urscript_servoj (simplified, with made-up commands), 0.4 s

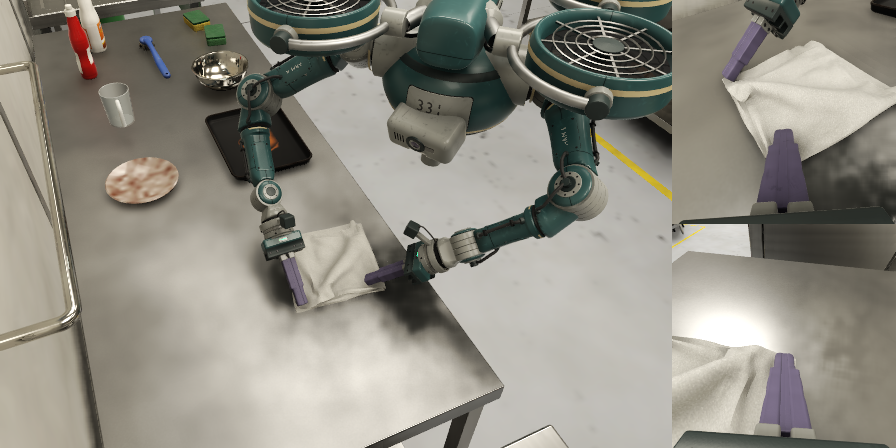R joints 38 58 -78 88 137 -8 99, 409 -174 18, 58 58 -57, 70 -71 0, 0. L joints 73 24 -128 94 114 4 135, 303 -57 17, 13 -78 -62, -98 -17 0, 0. Torso joints 631. Camera 1094 150 977, -67 -24 -70, -35 93 1
right: servoj([0.6625, 1.0150, -1.3590, 1.5275, 2.3932, -0.1472, 1.7361])
right: rq_move(255)
left: servoj([1.2802, 0.4153, -2.2262, 1.6376, 1.9944, 0.0778, 2.3515])
left: rq_move(255)
set_torso([0.631])

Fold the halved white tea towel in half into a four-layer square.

right: servoj([0.6619, 1.0135, -1.3629, 1.5259, 2.3921, -0.1448, 1.7369])
left: servoj([1.2926, 0.4463, -2.2562, 1.6803, 1.9951, 0.1023, 2.3384])
